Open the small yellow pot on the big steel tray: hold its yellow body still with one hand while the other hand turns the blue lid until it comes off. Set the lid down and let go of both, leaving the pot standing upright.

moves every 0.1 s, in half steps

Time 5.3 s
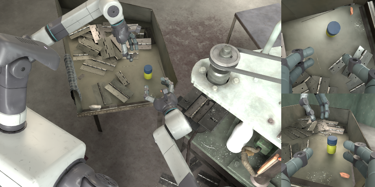C557 R506746417468523592593491535055t500463645i512536646m488536646e538718267 L484739454527595487481493402052t500535646i512466647m488466647e378707430

R478548564486510498500 L570524474512502536500
R486542558486510498500 L562518472514502532500
R486540552486510498500 L554516470514500528500
R490534538490510498500 L538510476512500522500
R492522528492508500500 L526506480510500514500
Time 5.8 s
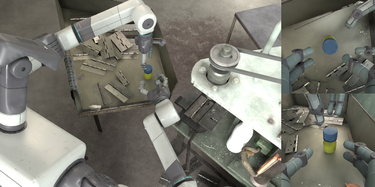C557 R503757431476533591596493528055t500463645i512536646m488536646e530733281 L498744448501600498481498402052t500535646i512466647m488466647e406694420

R496510514 L510500490506500506500
hold
hold
hold
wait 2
R496494498 L496494496
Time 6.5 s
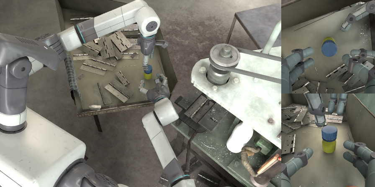C557 R503758432477534591596494527055t500463645i512536646m488536646e529734283 L499744448500600500481500402052t500535646i512466647m488466647e409692418

L494494496
hold
hold
hold
R496504512500500498500 L500506496
R494512526 L502516494
